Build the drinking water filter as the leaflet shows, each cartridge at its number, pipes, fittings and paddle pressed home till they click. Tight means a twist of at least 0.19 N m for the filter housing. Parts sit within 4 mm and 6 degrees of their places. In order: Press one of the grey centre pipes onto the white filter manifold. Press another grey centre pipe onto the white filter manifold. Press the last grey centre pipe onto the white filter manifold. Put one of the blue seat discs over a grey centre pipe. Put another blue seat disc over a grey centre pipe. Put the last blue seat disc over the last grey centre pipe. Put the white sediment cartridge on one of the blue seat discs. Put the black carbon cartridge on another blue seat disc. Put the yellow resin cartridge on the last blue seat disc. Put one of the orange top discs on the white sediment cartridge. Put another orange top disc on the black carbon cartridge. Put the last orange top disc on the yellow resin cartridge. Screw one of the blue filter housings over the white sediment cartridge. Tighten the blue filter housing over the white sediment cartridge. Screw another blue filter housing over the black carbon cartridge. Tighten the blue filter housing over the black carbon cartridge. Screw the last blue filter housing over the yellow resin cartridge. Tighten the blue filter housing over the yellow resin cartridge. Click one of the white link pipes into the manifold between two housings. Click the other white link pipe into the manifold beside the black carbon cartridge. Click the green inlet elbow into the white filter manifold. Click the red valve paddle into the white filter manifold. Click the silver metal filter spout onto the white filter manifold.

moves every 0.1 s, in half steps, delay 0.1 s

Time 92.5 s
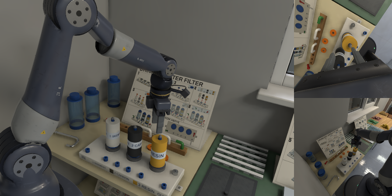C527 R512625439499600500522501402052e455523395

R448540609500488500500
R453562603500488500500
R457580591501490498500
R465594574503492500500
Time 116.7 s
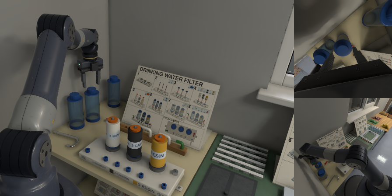C527 R438627519500600500576500565062e431545438

R502500497
hold
R502502497
R501510496
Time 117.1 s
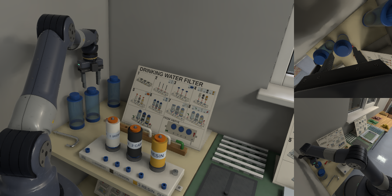C527 R438627519500600500577500564062e431545438

R501518496
R500526497
R500526497
R500522497
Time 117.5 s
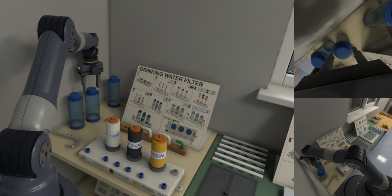C527 R438633519500600500577500564062e431546439

R500512497
R501506498
hold
hold
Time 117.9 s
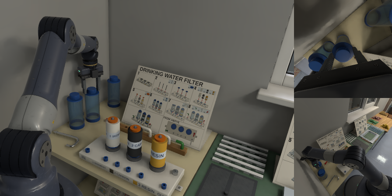C527 R438635519500600500577500564062e431547440

R500496497500500500460
R500496497500500500460
R501498496500500500460
R502498497500500500460
R501498498500500500460
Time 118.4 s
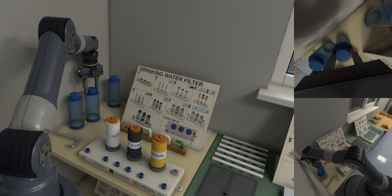C527 R438635519500600500577500564043e431547440

R501498498500500500490
R500498497503500500490
R500498497503500500490
hold
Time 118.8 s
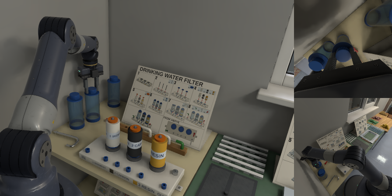C527 R438635519500600500577500564043e431547439

R501498498500500500500
hold
hold
hold
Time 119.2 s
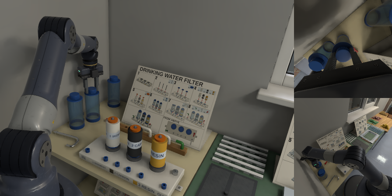C527 R438635519500600500577500564043e431547439

hold
hold
R502498497
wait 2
R502498497
hold
R502496497
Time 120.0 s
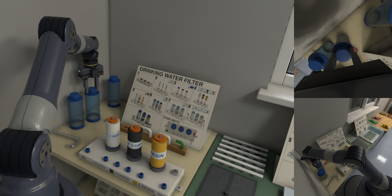C527 R438635519500600500577500564043e431547439

R500482497
R500462497
R503432492500496500500
R508406483500490500500
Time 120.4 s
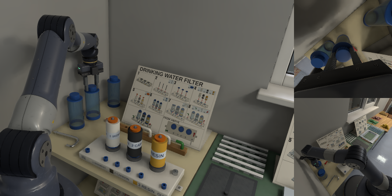C527 R438629519500600500576500565043e431546438

R518394461500476500500
R530394439500460500500
R540400422500450500500
R545408413500444500500
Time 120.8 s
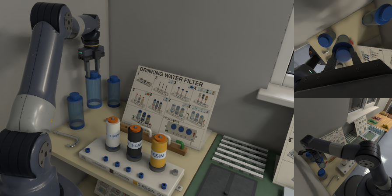C527 R444605507500600500556500583043e433532424

R547412407499438502500
R548420406499436502500
R552434398500430500500
R554454392500426500500
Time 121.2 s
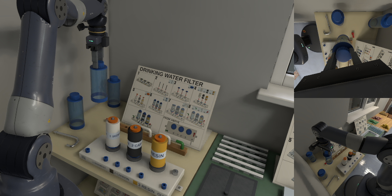C527 R455588487500600501510499599043e434521405

R558474388498424499500
R560490384498422499500
R555498391498428499500
R550502404500436500500
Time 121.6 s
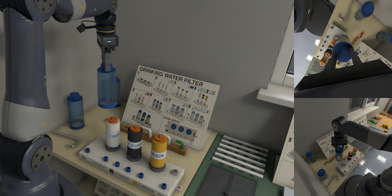C527 R467585463500600501455500589043e433516386

R533510435500456500500
R520516462498474499500
R508512486498488499500
hold
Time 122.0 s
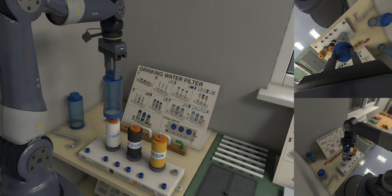C527 R472587454500600500436500577043e432515380

R501500498
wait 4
R500500500
hold
hold
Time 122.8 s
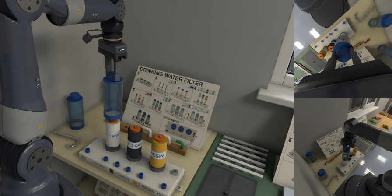C527 R472588454500600500436500577043e432515380

hold
R497510498
R495526496501500498500
R497546498
R500562500
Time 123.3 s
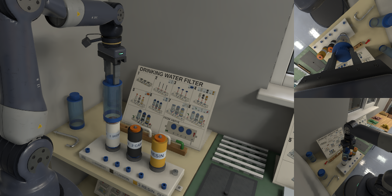C527 R471594454501600501436500577043e432515381

R501576498
R501584498
R501586498
R501582498
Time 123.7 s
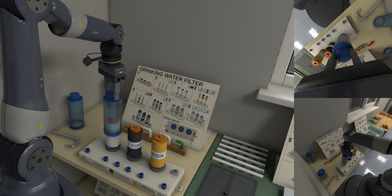C527 R472612454501600500436500577043e435516386

R500562497
R498540499
R500518500
hold
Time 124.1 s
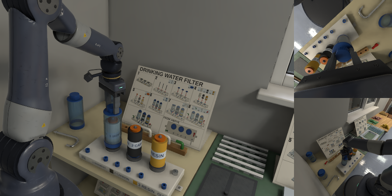C527 R472622454501600500436500577043e437517391

hold
hold
R500502497
R500506497
R500510497
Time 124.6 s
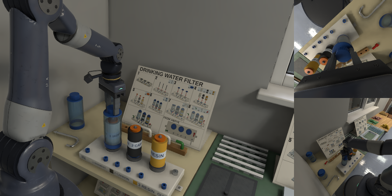C527 R472623454501600501436500577043e437517391

R501510498
R501508498
R500506497
R501502498
